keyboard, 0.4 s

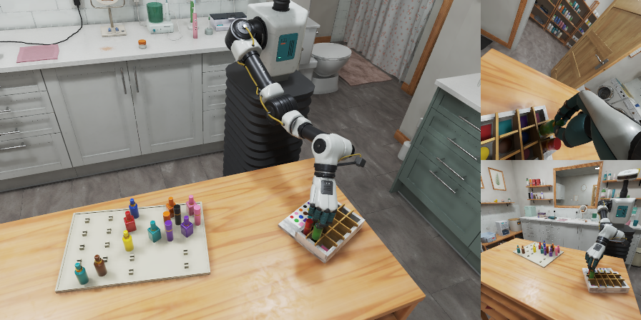R 286 803 685, -6 100 -6, -2 -6 -100, 6, tips 14 36 124, 21 56 125, 4 57 126, -10 40 66, -22 39 59. Base. Camera 923, 4 64 76, 100 -6 0

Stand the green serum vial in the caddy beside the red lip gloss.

> d1 f17 x6
